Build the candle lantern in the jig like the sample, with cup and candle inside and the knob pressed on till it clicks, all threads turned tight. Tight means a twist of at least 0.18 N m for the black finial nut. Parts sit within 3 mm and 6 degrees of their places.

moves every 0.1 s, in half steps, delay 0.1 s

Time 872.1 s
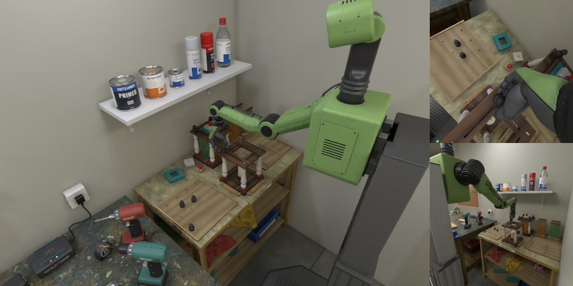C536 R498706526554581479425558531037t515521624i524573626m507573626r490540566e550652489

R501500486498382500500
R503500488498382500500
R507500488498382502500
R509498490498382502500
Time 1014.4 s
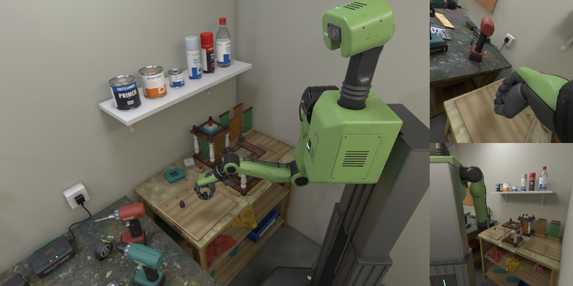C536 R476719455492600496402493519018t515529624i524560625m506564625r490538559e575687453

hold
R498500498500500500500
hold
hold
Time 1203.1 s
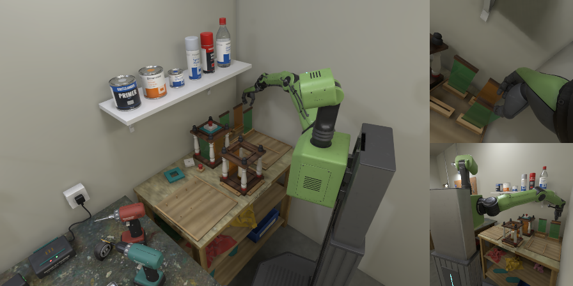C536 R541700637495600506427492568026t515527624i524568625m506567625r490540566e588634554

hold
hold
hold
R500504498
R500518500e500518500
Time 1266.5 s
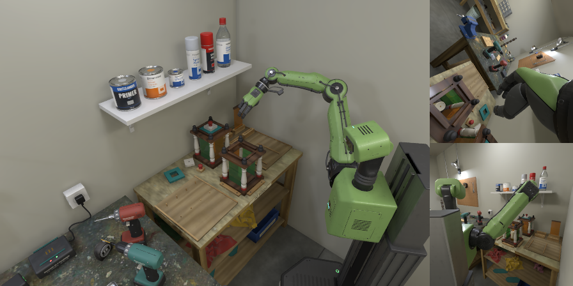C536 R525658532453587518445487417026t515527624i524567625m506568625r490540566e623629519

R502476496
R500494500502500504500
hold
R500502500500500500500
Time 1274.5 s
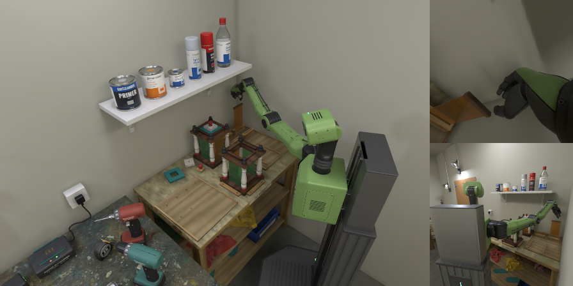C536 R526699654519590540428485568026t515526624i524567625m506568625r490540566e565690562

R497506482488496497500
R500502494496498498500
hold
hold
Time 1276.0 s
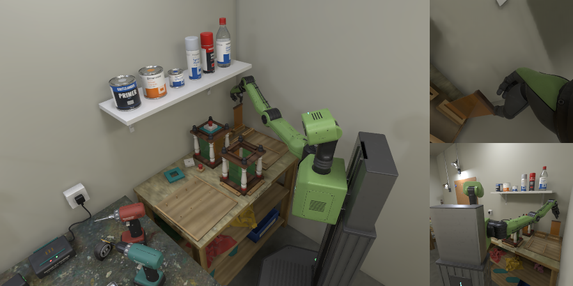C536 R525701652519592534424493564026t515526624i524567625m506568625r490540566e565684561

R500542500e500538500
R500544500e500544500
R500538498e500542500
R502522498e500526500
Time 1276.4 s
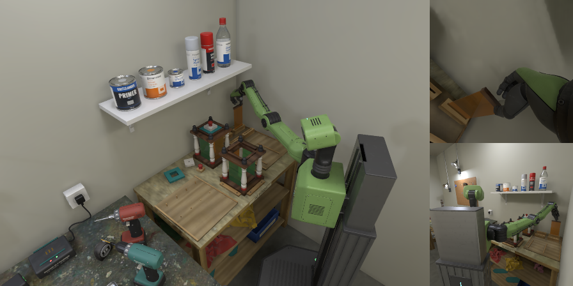C536 R525709652519592533424493564026t515526624i524567625m506568625r490540566e565693561

hold
hold
hold
hold
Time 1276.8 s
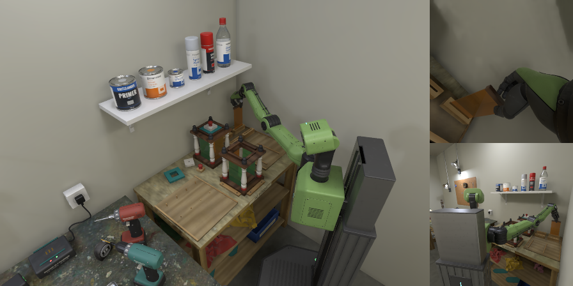C536 R525711652519592534424493564026t515526624i524567625m506568625r490540566e565694561

Rt500504500i500496500m500496500
Rt500505500i500495500m500495500
Ri500495500m500495500
Rt500504500i500495500m500495500
Rt500503500i500495500m500495500
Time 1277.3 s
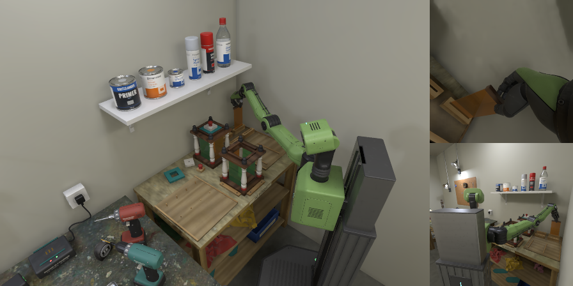C536 R525711652519592533424493564018t515531624i524563625m506563625r490540566e565694561

Rt500503500i500495500m500495500
Rt500503500i500495500m500495500
Rt500499500i500494500m500495500
Rt500501499i500499499m500499499
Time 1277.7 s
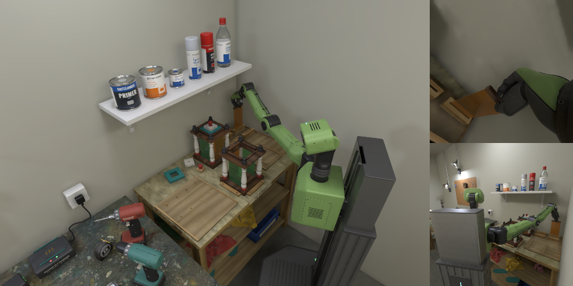C536 R525711652519592533424493564010t515533624i524558626m506558626r490540566e565694561

Rt501509497i499497498m500497498r500500499
Rt502519494i498495497m500495496r500500497
Rt502521493i498491497m500492496
Rr500500497
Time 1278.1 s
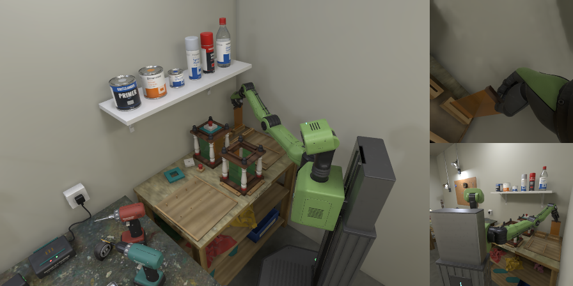C536 R525711652519592533424493564008t515534624i524557625m506557625r490540565e565694561

Rm499491496r500500497
hold
Rr500500497
Rr500501497
Ri498491496r500498498
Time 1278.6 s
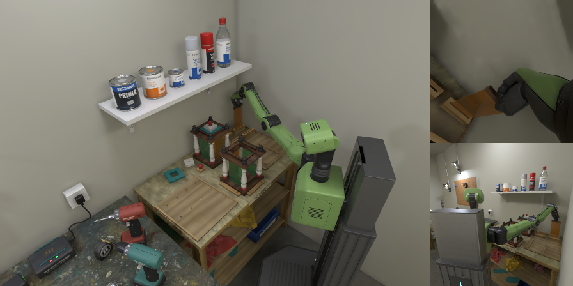C536 R525711652519592533424493564007t515535624i524557625m506557625r490540561e565694561

hold
hold
Rr500499500
hold
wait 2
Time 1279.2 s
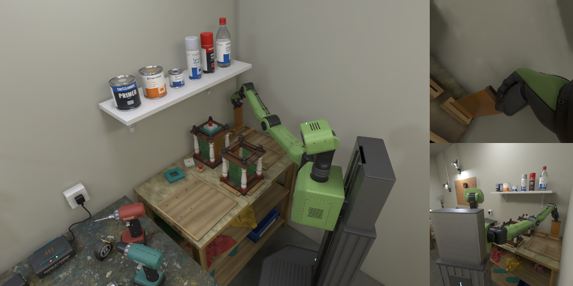C536 R525711652519592533424493564007t515535624i524557625m506557625r490538559e565694561

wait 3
R500494498
R500480498e500482500
R498464500e500464500
R498454500e500450500
R500456498e500454500
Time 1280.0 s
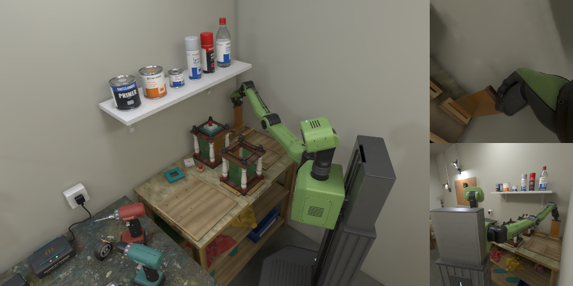C536 R525707652519592534424493564007t515535624i524557625m506557625r490538559e565691561

R500468500e500466500
R500484500
hold
hold
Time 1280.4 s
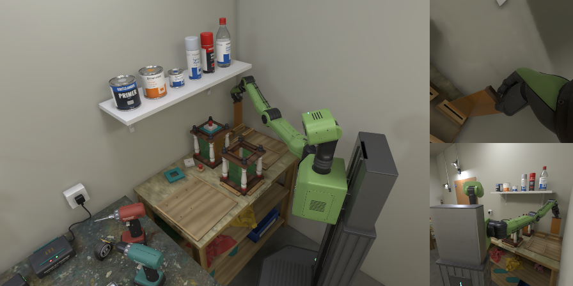C536 R525701652519592533424493564007t515535624i524557625m506557625r490538559e565684561

R482492491500498500500
R463486478502494502500
R438482461502490500500
R423482448502488500500
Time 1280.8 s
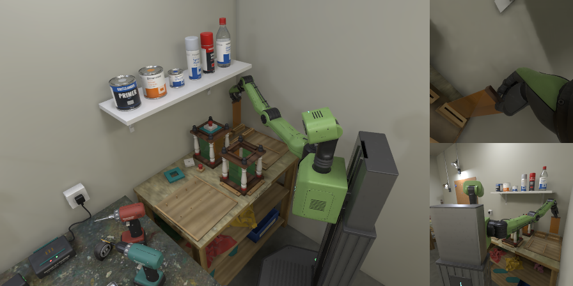C536 R521699650518592534423492563007t515535624i524557625m506557625r490538559e563683560

R417484438500486500500
R423494434496486498500
R441500445494490496500
R460502460494494496500
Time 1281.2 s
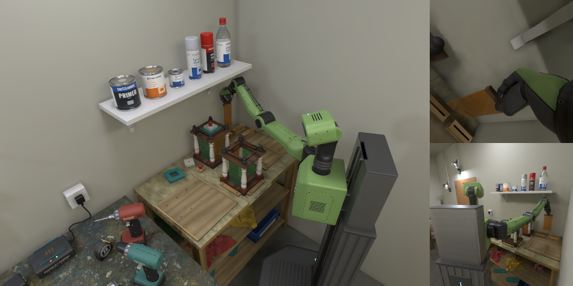C536 R503697636515592535416493554007t515535624i524557625m506557625r490538559e553686555

R481506477
hold
hold
hold
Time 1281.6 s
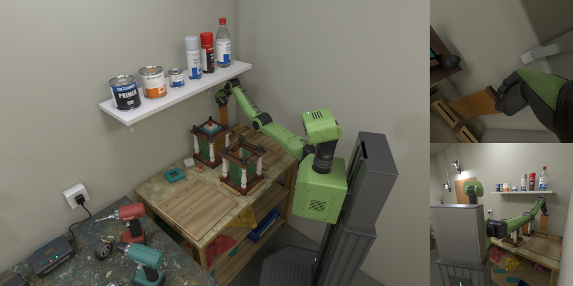C536 R500698632517593534415496553007t515535624i524556625m506557625r490538559e552687554

hold
R500498498 B494500500
B484500500
B472500500
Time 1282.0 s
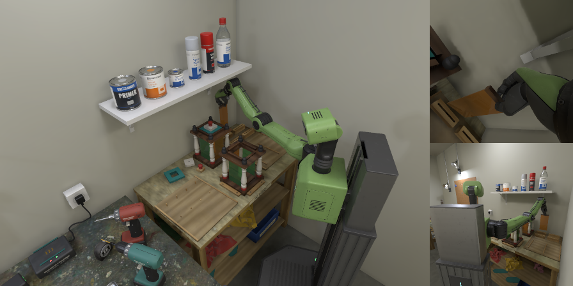C536 R500698632517593533415496553007t515535624i524556625m506557625r490538559e552687554

B461500500
B451500500
B444500500
B438500500
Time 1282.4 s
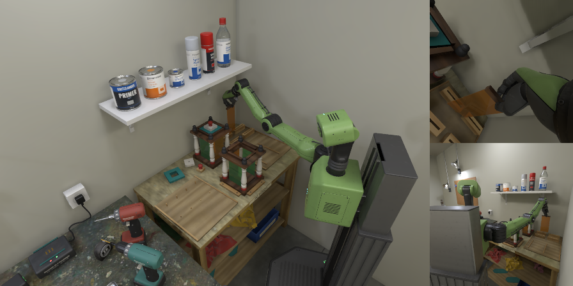C536 R514698627517593533415496553007t515535624i524556625m506557625r490538559e567687549

B434500500
B432500500
B432500500
B434500500
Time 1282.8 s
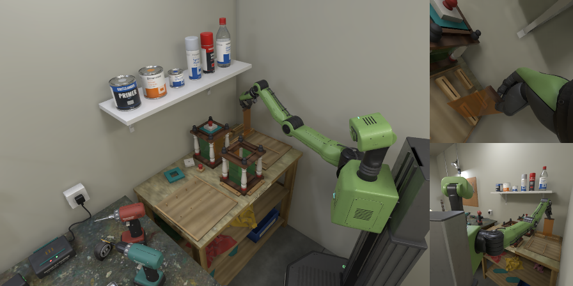C536 R541698619516593533415496553007t515535624i524556625m506557625r490538559e593687541

B439500500
B446500500
B454500500
B464500500
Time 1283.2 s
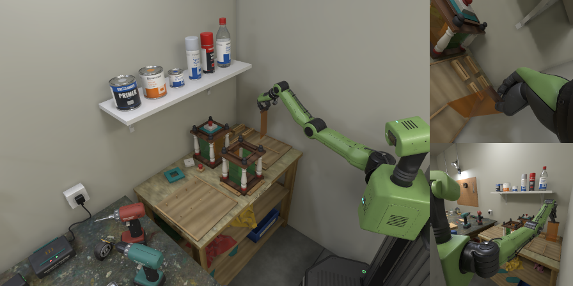C536 R566698611516593533415496553007t515535624i524556625m506557625r490538559e617687533

B475500500
B486500500
hold
hold
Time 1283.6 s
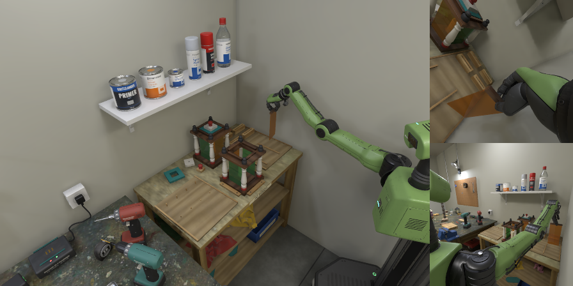C536 R577698608516593533415496553007t515535624i524556625m506557625r490538559e629687530

hold
hold
hold
hold
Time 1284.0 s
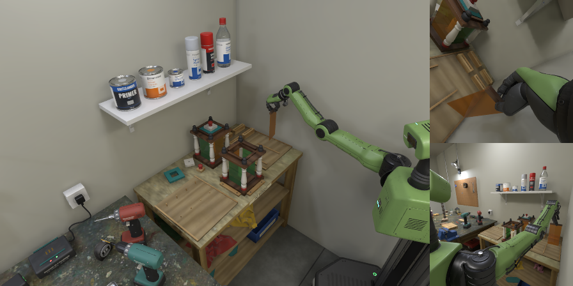C536 R577698608516593533415496553007t515535624i524556625m506557625r490538559e629687530

hold
R500498500500500500500
R500496500
R500490498e500492500
R500482498e500484500
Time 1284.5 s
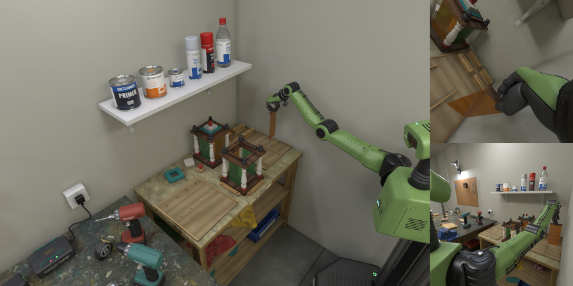C536 R577698608516593533415496553007t515535624i524556625m506557625r490538559e629686530

R500474498e500476500
R500470500e500470500
R500464500e500464500
R500458500e500458500
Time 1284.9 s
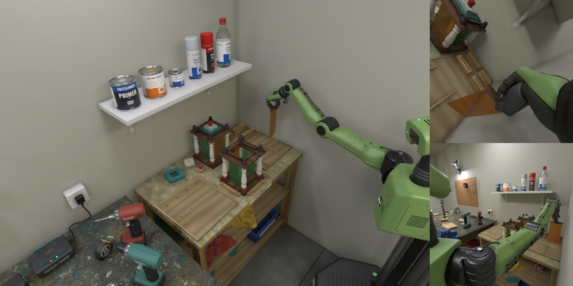C536 R577693608516593533415496553007t515535624i524556625m506557625r490538559e629682530

R500450500e500454500
R500446500e500450500
R500444498e500448500
R500448498e500452500
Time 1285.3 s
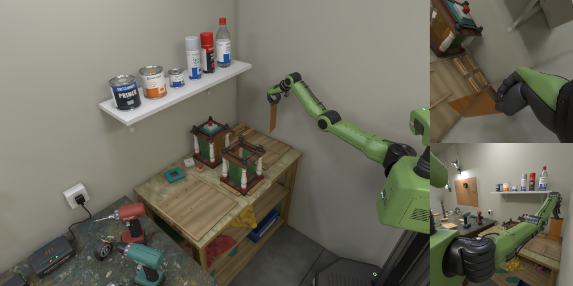C536 R577683608516593534415495553007t515535624i524556625m506557625r490538559e629672530

R498450500e500452500
R498452500e500452500
R498454500e500454500
R500450500e500454500
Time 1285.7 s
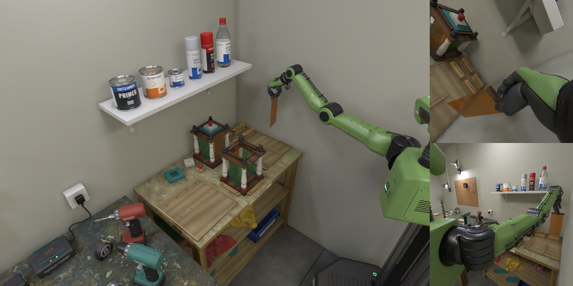C536 R577671608516593534415495553007t515535624i524556625m506557625r490538559e629659529

R500450500e500454500
R500450500e500454500
R500454500e500454500
R498452500e500454500
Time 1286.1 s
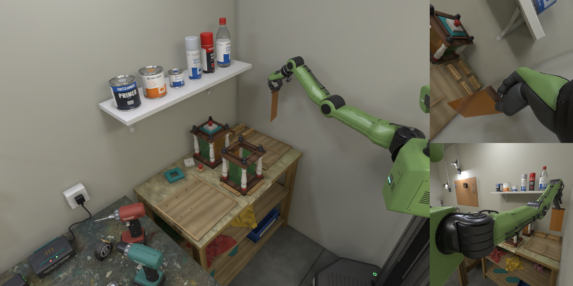C536 R577662608516593534415495553007t515535624i524556625m506557625r490538559e629652530

R498452500e500454500
R498450500e500452500
R500454500e500454500
R500452500e500454500
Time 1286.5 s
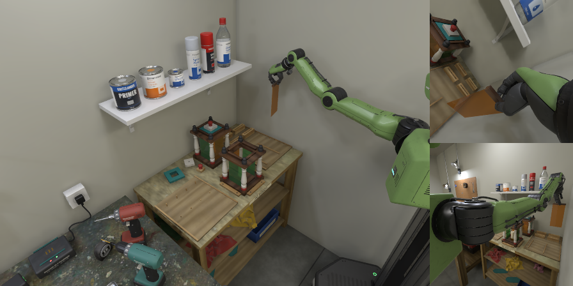C536 R577651608515593534415495553007t515535624i524556625m506557625r490538559e629639530

R500452500e500454500
R500450500e500452500
R500450498e500454500
R500450498e500454500
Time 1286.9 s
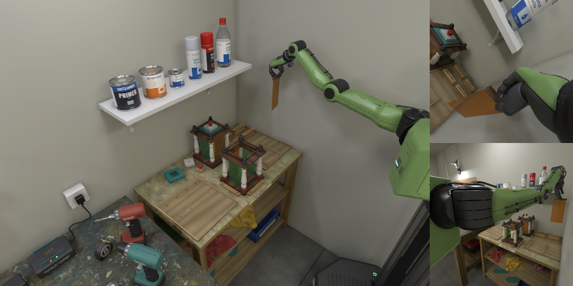C536 R577642608516593534415495553007t515535624i524556625m506557625r490538559e629632530

R498450500e500454500
R498452500e500452500
R498452500e500454500
R500454500e500456500
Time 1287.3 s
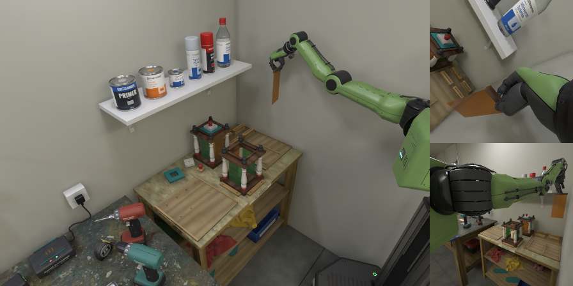C536 R577631608516593534415495553007t515535624i524556625m506557625r490538559e629619530

R500452500e500454500
R500452500e500454500
R500452500e500454500
R500450498e500454500
